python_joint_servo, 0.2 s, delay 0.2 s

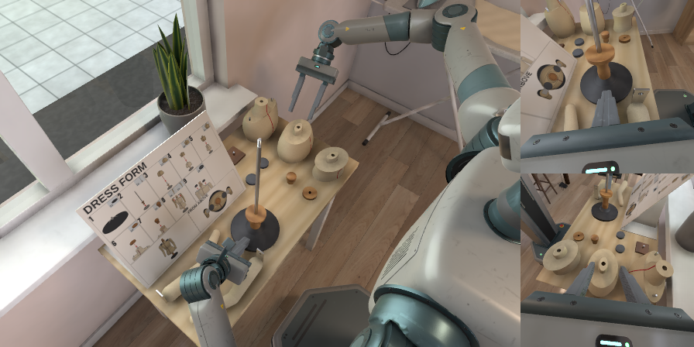R joints 93 63 -114 81 -41 69 -99, 578 -375 145, -11 65 -75, 99 17 0, 60. L joints 6 24 -18 121 -116 82 -44, 458 67 29, 13 -75 -65, -99 -17 0, 0. Torso joints 684. Base. Camera 194 383 948, 34 -48 -81, -79 -62 4
right.servo_j([1.621, 1.094, -1.985, 1.419, -0.714, 1.211, -1.723])
right.gripper.move(0.060)
left.servo_j([0.112, 0.418, -0.307, 2.117, -2.025, 1.430, -0.762])
left.gripper.move(0.000)
torso.move(0.684)
base.move(0.000, 0.000, 0.000)

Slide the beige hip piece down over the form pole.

right.servo_j([1.602, 1.100, -1.989, 1.460, -0.726, 1.167, -1.714])
left.servo_j([0.112, 0.414, -0.317, 2.106, -2.040, 1.431, -0.762])
